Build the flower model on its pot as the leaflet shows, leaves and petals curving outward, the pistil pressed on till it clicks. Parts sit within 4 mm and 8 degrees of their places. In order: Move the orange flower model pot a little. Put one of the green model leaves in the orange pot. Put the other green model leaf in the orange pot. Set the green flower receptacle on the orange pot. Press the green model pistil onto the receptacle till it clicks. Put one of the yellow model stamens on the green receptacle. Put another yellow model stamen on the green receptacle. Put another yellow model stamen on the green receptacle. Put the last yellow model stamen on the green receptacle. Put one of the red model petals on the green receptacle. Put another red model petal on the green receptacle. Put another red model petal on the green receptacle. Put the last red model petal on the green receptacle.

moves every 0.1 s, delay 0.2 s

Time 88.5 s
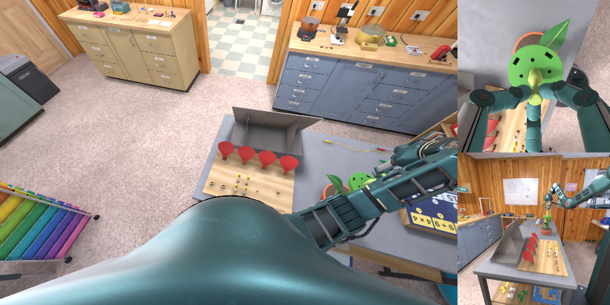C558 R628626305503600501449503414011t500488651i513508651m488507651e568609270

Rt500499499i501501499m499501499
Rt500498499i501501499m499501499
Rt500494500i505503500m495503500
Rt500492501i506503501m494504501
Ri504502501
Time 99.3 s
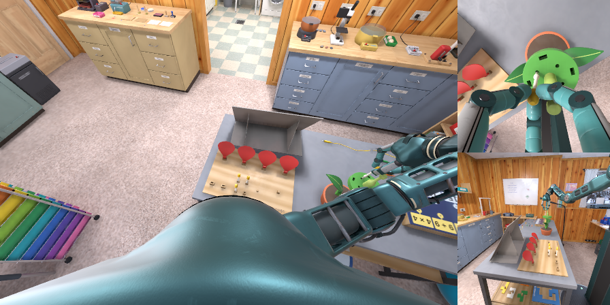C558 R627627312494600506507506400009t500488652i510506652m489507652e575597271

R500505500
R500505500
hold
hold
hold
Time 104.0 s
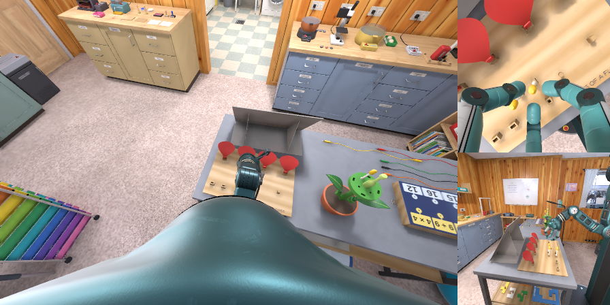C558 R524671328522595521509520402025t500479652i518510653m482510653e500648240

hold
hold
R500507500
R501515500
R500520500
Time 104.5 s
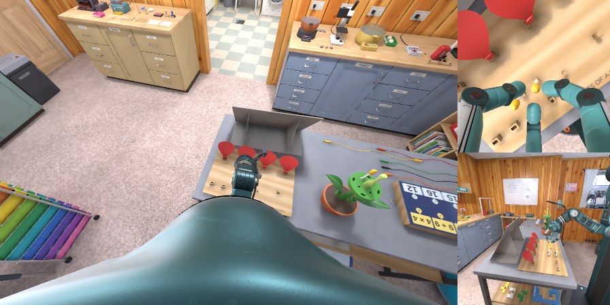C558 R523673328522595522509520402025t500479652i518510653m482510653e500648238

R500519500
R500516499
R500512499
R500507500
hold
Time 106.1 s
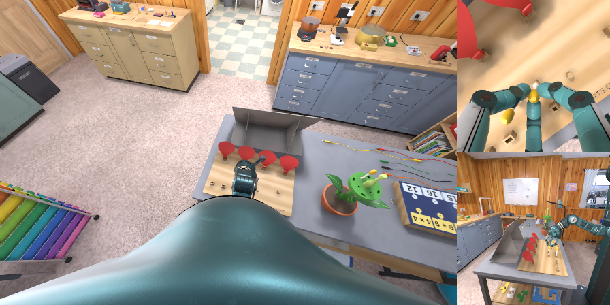C558 R524683328522595522509520402011t500487653i512507653m488507653e500647235

R500499500i484491490
R500497500
R500494500
R500491500
R500488501
R500487500
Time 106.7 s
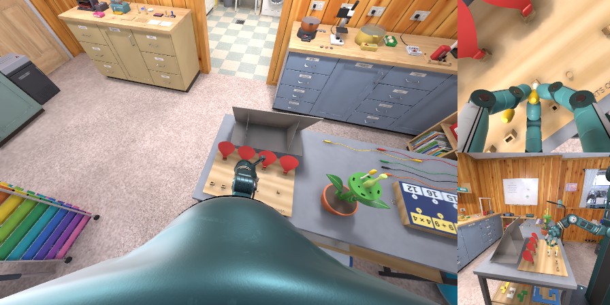C558 R524681328522595522509520402009t500488652i511506652m489507652e500647236

R500486500
R500488500
R500490500
R500495500
R500498500
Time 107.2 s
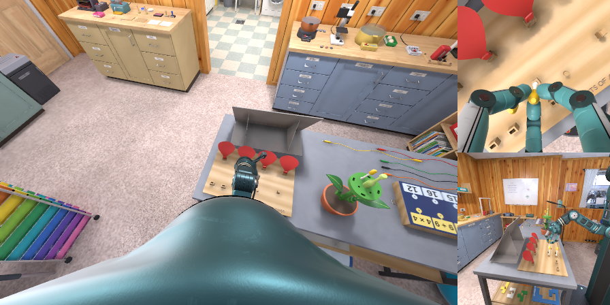C558 R523675328522595522509520403009t500488652i511506652m489507652e500647238

hold
hold
R505493499
R510485498
R518480496500501500500
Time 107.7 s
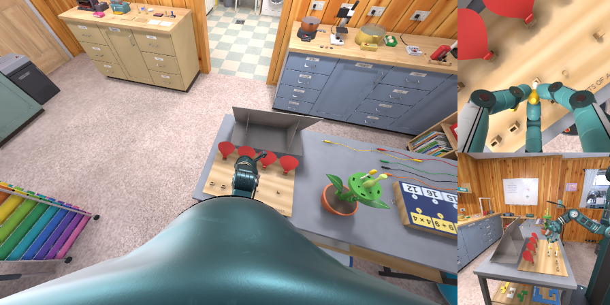C558 R524673327522595522509520402009t500488652i511506652m489507652e500648238

R526479494500502501500
R534476491499503501500
R540474490499503500500
R546472489499504500500
R548472489499504501500
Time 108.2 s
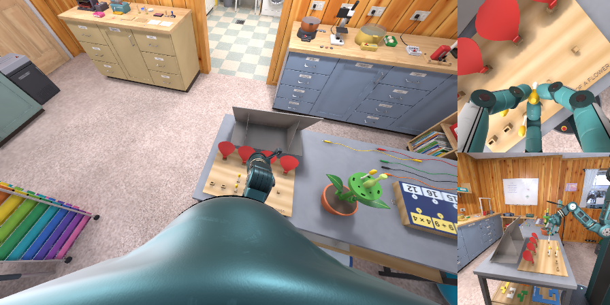C558 R536662325522595521506520402009t500488652i511506652m489507652e501648244

R549472488499504501500
R550472488499504500500
R551473488499504500500
R551473487499504500500
R550474487499504501500
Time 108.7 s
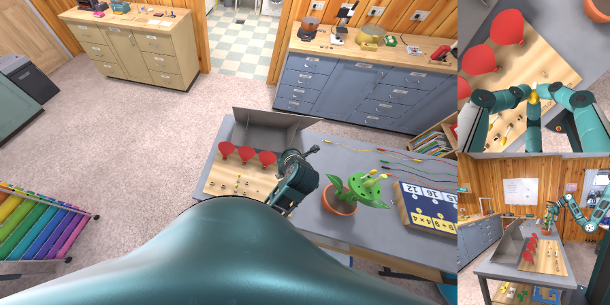C558 R564647318522596519499519402009t500488652i511506652m489507652e519644260

R550474488499504501500
R551475488499504500500
R550476487500504500500
R551476487500504500500
R551476487499504500500
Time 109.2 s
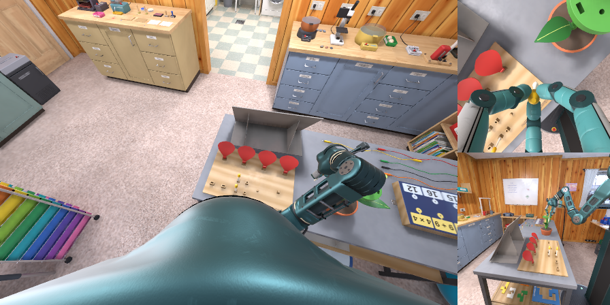C558 R590634311522596516492518402009t500488652i511506652m489507652e542634266

R549479488499504500500
R545482489500504500500
R539486491500504500500
R532491492
R521501494
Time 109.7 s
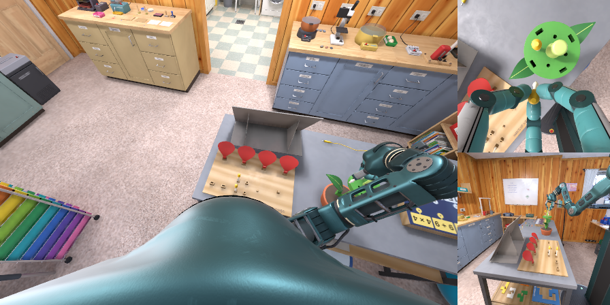C558 R615623305521597514485517403009t500488652i511506652m489507652e560621266

R510509497500501499500
R503509499
hold
hold
R500500500
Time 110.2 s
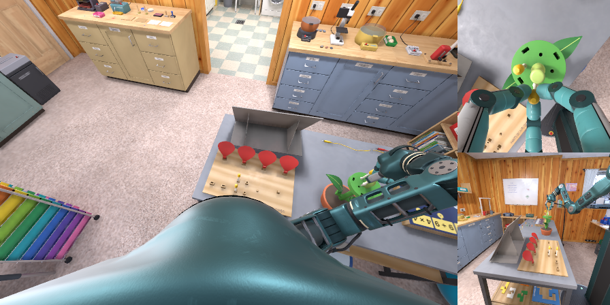C558 R621625304522597513483517403009t500488652i511506652m489507652e562620264

R500501500
R500502500
R499504500
R499504500
R499504500
R500504500
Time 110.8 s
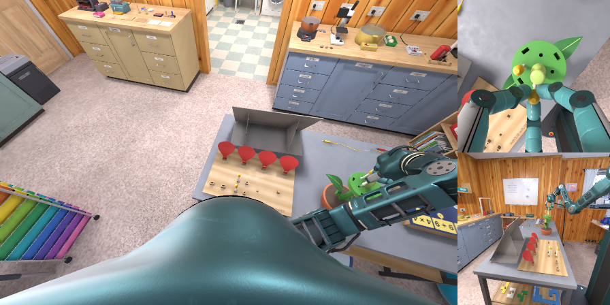C558 R621627304522597513483517403009t500488652i511506652m489507652e561620264

R500505500
R500505500
R500505500
hold
hold
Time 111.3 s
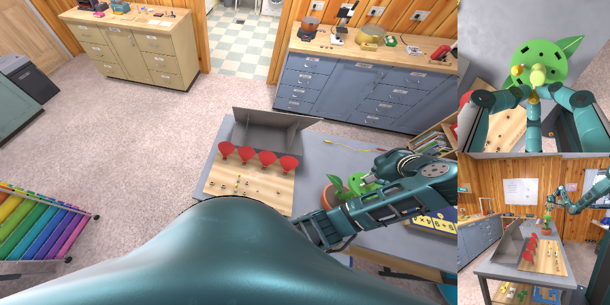C558 R621629304522597513483517403009t500488652i511506652m489507652e560622264

hold
R500502500
R500505500
R499506500
R499505500t500509496i488493493m512493494
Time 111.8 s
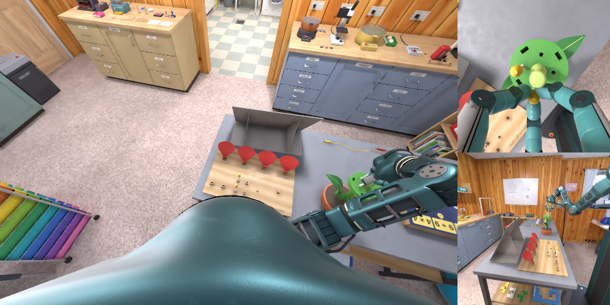C558 R621630304522597513483517403009t500488652i511506652m489507652e560622264

Rt500503499i496497498m504498498
Rt500499500i501500500m499500500
R500500500500500501500t500499500
Rt500498500i501501500m499501500
Rt500498500i502501500m498501500
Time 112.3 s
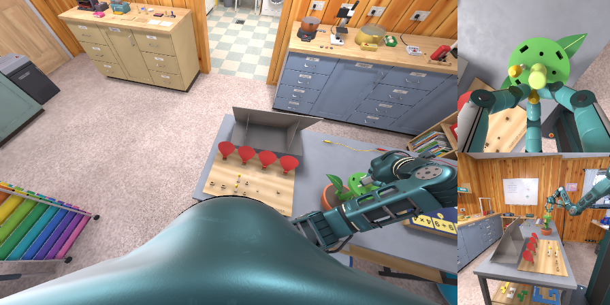C558 R621632304522597513483517403013t500486652i513507653m487507652e559623263

Rt500496499i503502499m496502499
Ri503502500
R500500500t500497500m498501500
hold
R500499500t500499501i501501500m499500501
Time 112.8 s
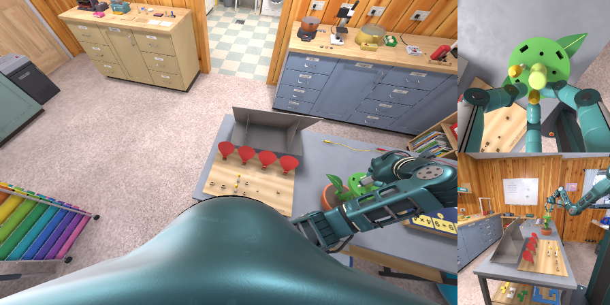C558 R621632304521597513483517403020t500482651i516509652m484509651e559623263

R500492500
R500484500
R499476500
R495475501t500499500i501501500m499500500
R481489503499497501500
R466507505499494501500
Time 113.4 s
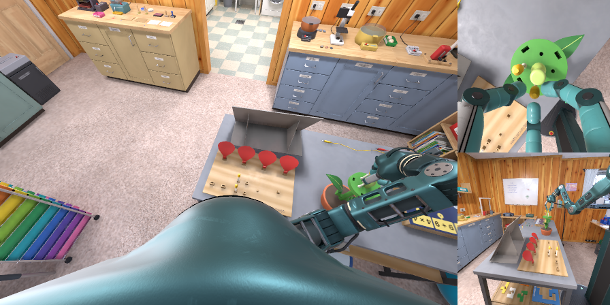C558 R621624304522597513483517403023t500481652i517510652m483510652e562619265

R455519506499493502500
R452521507499493502500
R450522506499492503500
R451522506499492503500
R451522506498492503500
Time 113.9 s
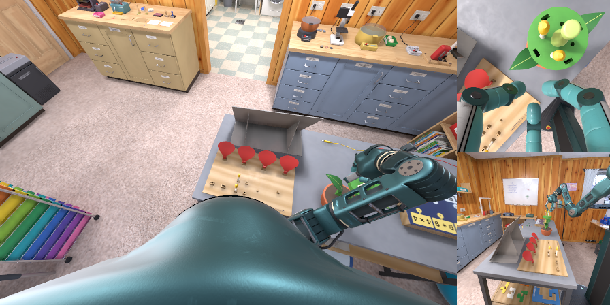C558 R601630306518597514493515401025t500480652i518510652m482510652e550629265

R452522507498492503500
R451522507499492503500
R451522507499492503500
R451522506499492503500
R451522506499492503500
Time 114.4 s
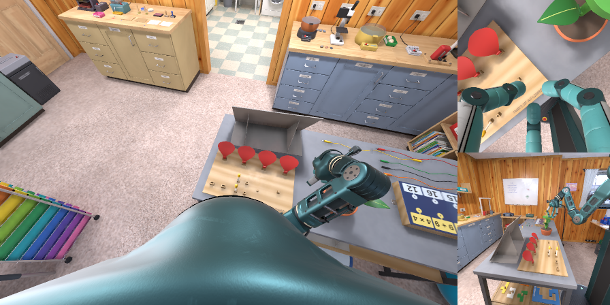C558 R578640309513598514505513401025t500480652i518510652m482510652e536638264

R451522506499492503500
R451522506499492502500
R452522507499492502500
R452522507499492503500
R451522506499492503500
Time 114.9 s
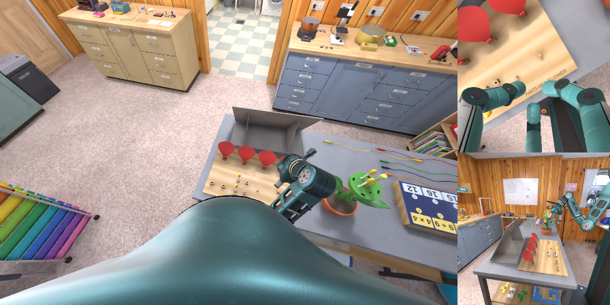C558 R552651312507599513519511403025t500480652i518510652m482510652e518645259

R451522506499492503500
R453522506500493503500
R455521506500493503500
R460519505500493502500
R465516505500494502500
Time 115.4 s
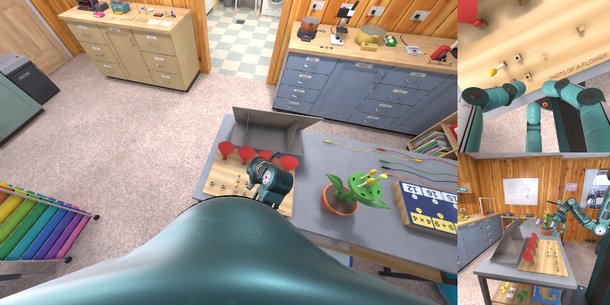C558 R527663316501599511532510406025t500480652i518510652m482510652e504648248

R473515504500496502500
R481513503500497501500
R490508501
hold
hold
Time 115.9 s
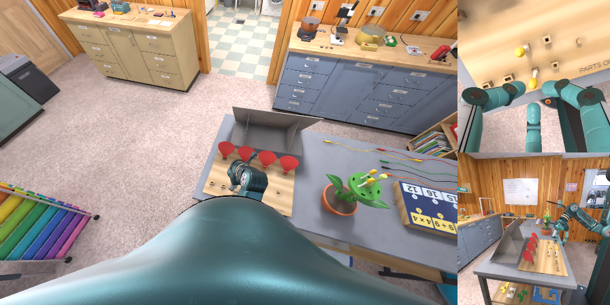C558 R510672318498599510541510409025t500480652i518510652m482510652e500648241

R500500500
R500502500
R500508499
R500515499
R500519499
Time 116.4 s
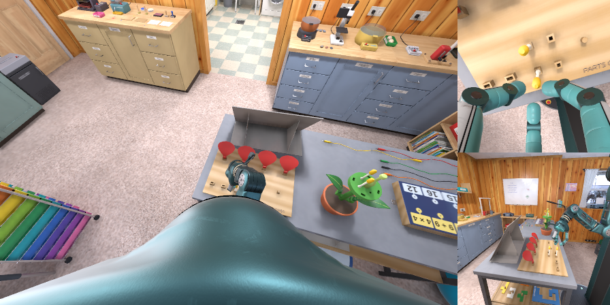C558 R509672318498599511541511409025t500480652i518510652m482510652e500648240

R500519500
R500516500
R500512500
R500507500
hold
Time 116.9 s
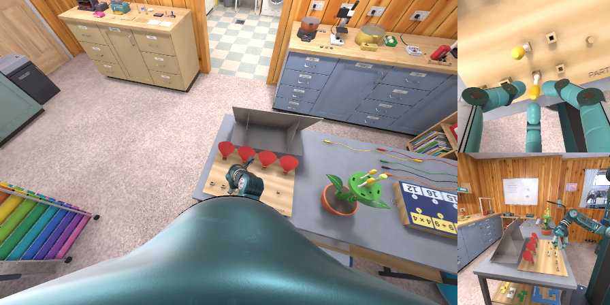C558 R509682318498599510541510409025t500480652i518510652m482510652e499647236

hold
Rt500503500i498499500m502499500
Rt500505500i496498500m504497500
Rt500505500
Rt500505500i496498500m505497500
Rt500505500i496498500m505497500
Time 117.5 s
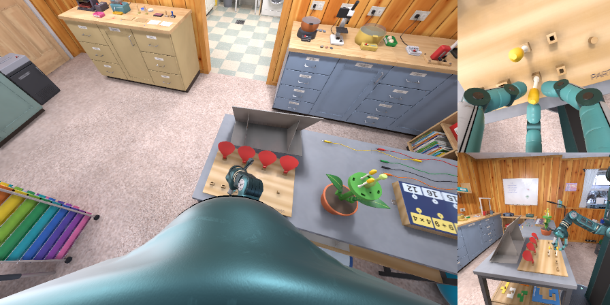C558 R509683318498599511541511409021t500482652i516509652m484509653e498647236

Rt500505500i496498500m505497500
Rt500501499i499499499m502499499
Rt500505497i493496496m507496495
Rt500510494i487492492m513492491
Rt500513493i484490490m516491489
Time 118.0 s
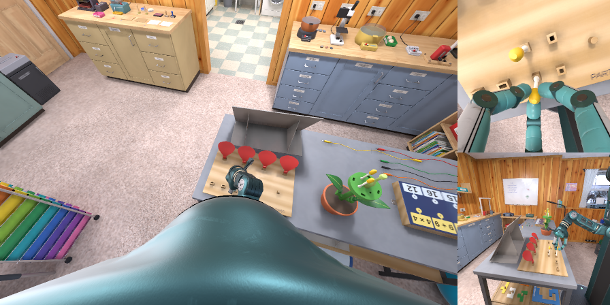C558 R509683318498599511541511409011t500487653i513508653m488507653e499647236

Rm516491491
R500497500
R500494500
R500490500
R500488501
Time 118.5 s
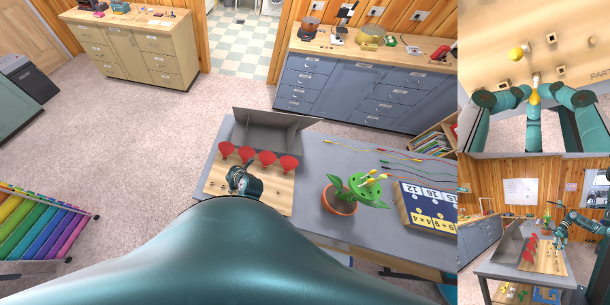C558 R509682317498599511541511409009t500488652i512507652m489506652e499647236

R500487500
R500487500
R500488500
R500490500
R500494500
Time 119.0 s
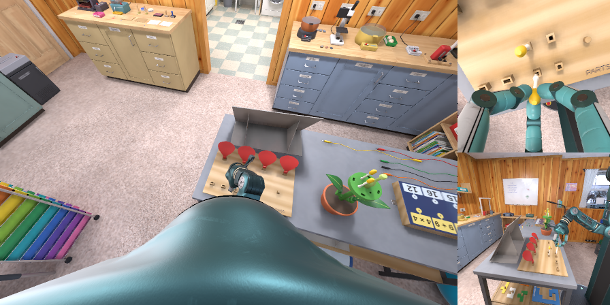C558 R509675318498599511541511409009t500489652i512507652m489506652e499648238

hold
hold
hold
R505494502
R511488504501500500500
R520484508503500499500
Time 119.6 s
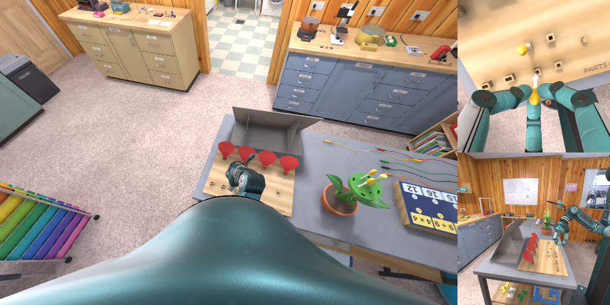C558 R510674318498599511541511409009t500489652i512507652m489506652e500648240

R528483510504500498500
R536482512504500497500
R542480513505500496500
R547479513506500495500
R550478513506500494500
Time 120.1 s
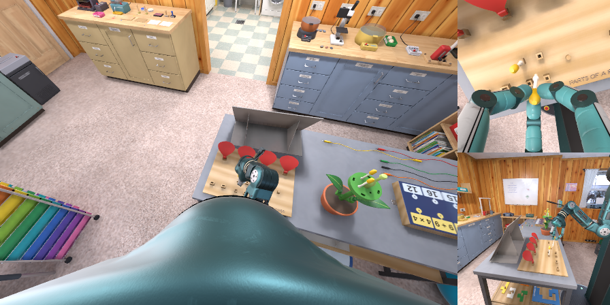C558 R523665323501599517541515410009t500489652i512507652m489506652e505647250

R551477512505500493500
R551477511504500492500
R551478510504501492500
R552478510504501492500
R552478508502501491500
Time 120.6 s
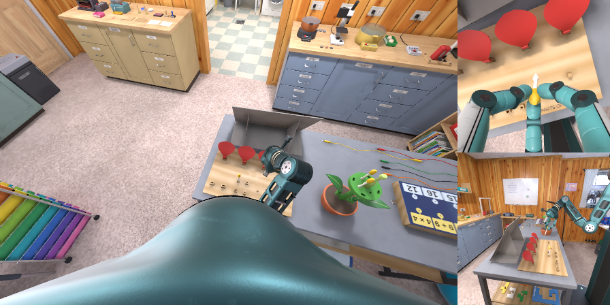C558 R547654329510596525543519412009t500489652i512507652m489506652e516645261

R552478506501501491500
R552478504501501492500
R553478503500501493500
R553478501499501494500
R553478499498501496500
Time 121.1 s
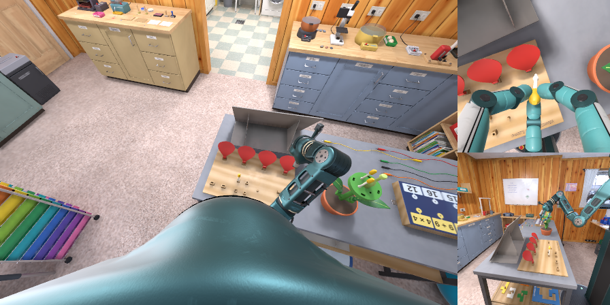C558 R577642333525592529544516412009t500489652i512507652m489506652e535636271

R553478495497501498500
R553478492496501499500
R552479488495501502500
R551480485494501504500
R550481479493500507500
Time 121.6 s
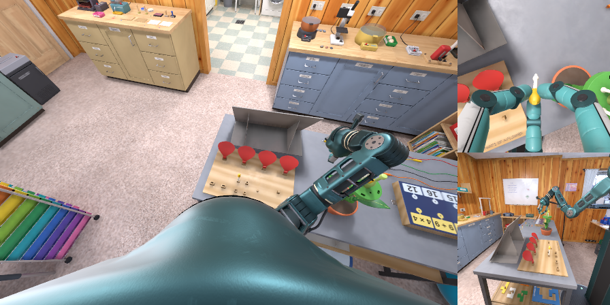C558 R605631331529593524544509410009t500489652i512507652m489506652e556620276

R548483474492500510500
R542486469493501513500
R534490466493501514500
R524496466495500512500
R515501470496500510500
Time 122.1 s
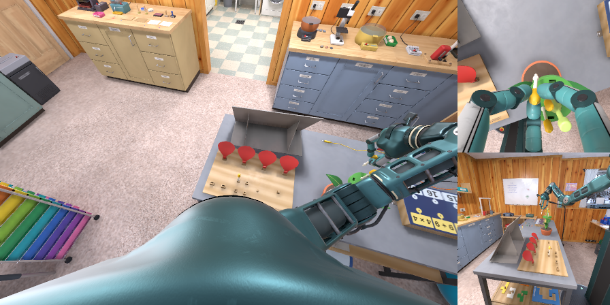C558 R629622317512599511542505409009t500489652i512507652m490506652e576593272

R507509479497500507500
R503512490
R500510497
hold
Rt500511494i485490490m516492490
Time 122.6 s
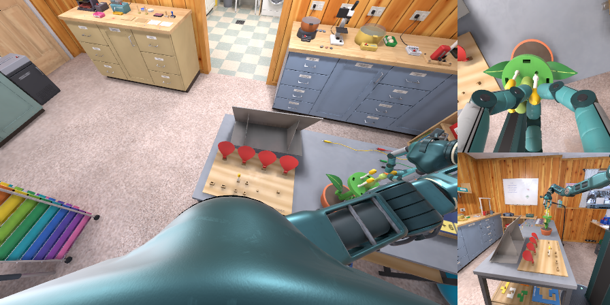C558 R635625306499600506541506409009t500489652i512507652m489506652e581583268

R500500500
hold
hold
R500501500
R500503500
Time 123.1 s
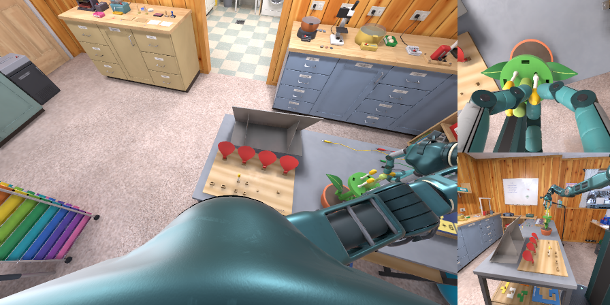C558 R635626306499600506541506409008t500489652i512507652m490506652e581584268

R499504500500500501500
R499504500
R500504500
R500505500
R500505500i485490491
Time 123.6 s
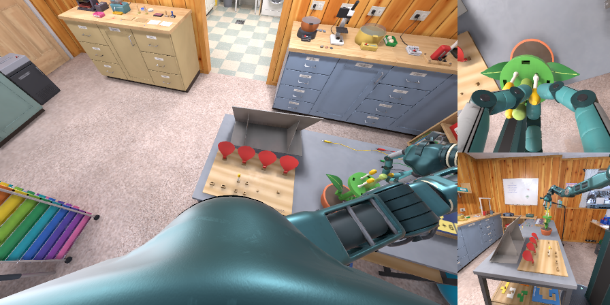C558 R634627306498600506541506409008t500489652i512507652m490506652e581584268

R500505500
hold
hold
Ri485490491
Ri485490491
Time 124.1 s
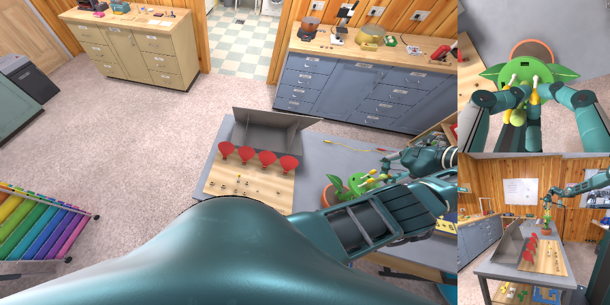C558 R635629306498600506541506409009t500489652i512507652m490506652e581585268

Ri485490491
R500502500i485490490m516492490
R500505500i485490490m516492490
R499506500t501511495i485490491m516492491
R499505500t500508496i489492493m512494493
R500503500t500503499i496497498m504498498
Rt500499500i501500500m499500500
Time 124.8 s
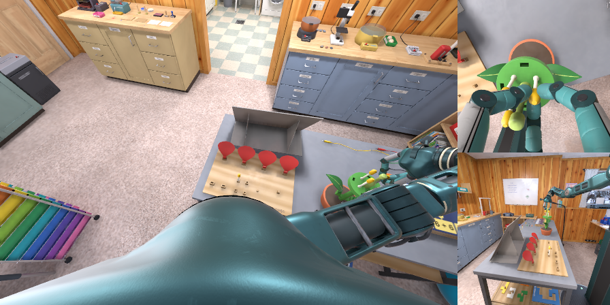C558 R634631306498600506541506409009t500488652i512507652m490506652e580585268

Rt500499500i501501500
Rt500498500i501501500m499501500
Rt500498500i502501500m498501500
Rt500496500i503502500m496502500
hold
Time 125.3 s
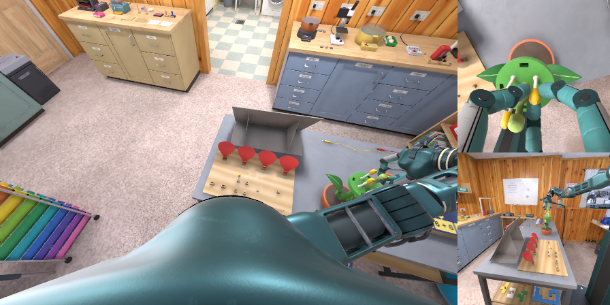C558 R635632306498600506541506409013t500486652i514508652m488507652e580585268

Rt500497500i501501500m497502500
Rt500498500
R499498500t500498500
R500491500i501500500
R500483500t500498500i501501500m499501500
